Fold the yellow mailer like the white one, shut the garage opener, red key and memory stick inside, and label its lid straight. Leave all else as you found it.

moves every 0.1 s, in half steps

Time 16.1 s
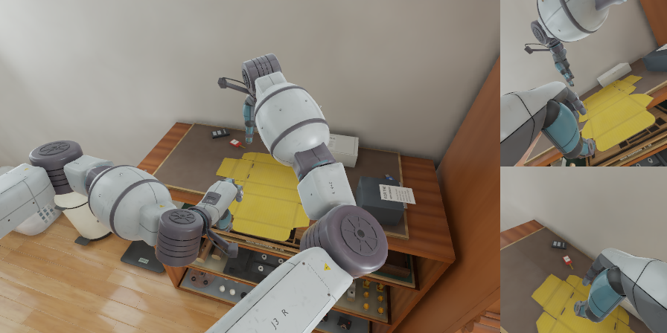C542 R490636438485597483514519597023t521528653i522588654m509554593e532614319 L479655371511591540475541412058t522481653i530403655m506402654e367623387

L531562490e527530487
L508552498e504526492
L500534500e495518497
L498518501
hold
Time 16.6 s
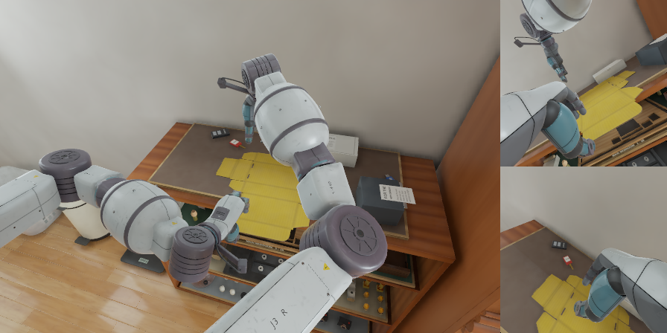C542 R490637438485597483514519597023t521528653i522588654m509554593e532614319 L481665370512591540475542413058t522481653i530403655m506402654e370628385

hold
hold
L501524502t500499500i500502500m500502500
L504546507t500496500i500505500m500505500
L507556517i500505500e494522495
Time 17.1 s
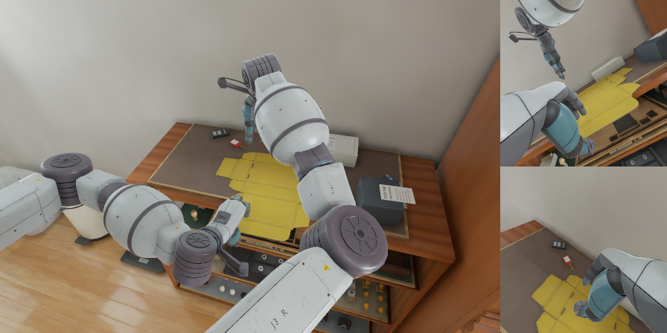C542 R490636438485597483514519597023t521528653i522588654m509554593e532614319 L481671371511591540475542413053t522479653i530406655m506406654e370631385

L510546526t500496500i500505500m500505500e493512498
L511530534t500496500i500505500m500505500e491508499
L511516536t500496500e490500501
L506506525t499496500
L503502510t500498500i500502500
